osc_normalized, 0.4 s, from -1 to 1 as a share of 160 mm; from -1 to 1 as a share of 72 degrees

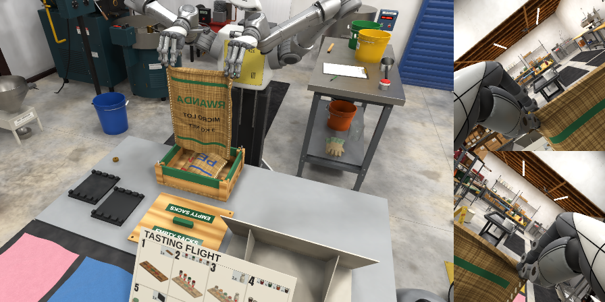R 713 -85 534, 57 1 -82, 82 2 57, 0, tips 18 45 134, 25 50 134, 7 56 137, -12 51 132. L 708 133 531, 58 -4 -82, -81 5 -58, 0, tips 17 -43 134, 26 -57 136, 6 -52 136, -12 -52 132. Base. Camera 1608 425 918, -76 -25 -60, -33 94 2

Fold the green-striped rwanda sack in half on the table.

[0.019, -0.021, -0.010, -0.003, -0.003, 0.000, 1.00, 0.000, 0.000, 0.000, 0.000, 0.000, 0.000, 0.000, 0.000, 0.000, 0.000, 0.000, 0.000, 0.017, -0.014, -0.006, 0.002, 0.002, 0.000, 1.00, 0.000, 0.000, 0.000, 0.000, 0.000, 0.000, 0.000, 0.000, 0.000, 0.000, 0.000, 0.000, 0.031, 0.749, -0.001]
